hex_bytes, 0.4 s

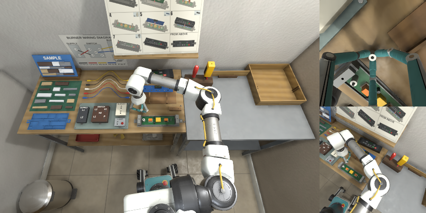R -122 933 427, 0 100 0, 94 0 34, 11, tips 0 -12 199, 10 5 199, -11 6 199. Camera 954, 0 90 44, 100 0 0

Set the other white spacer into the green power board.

7F580E781800800800FFF80081A7F37E57EC7F281D7EA7F4
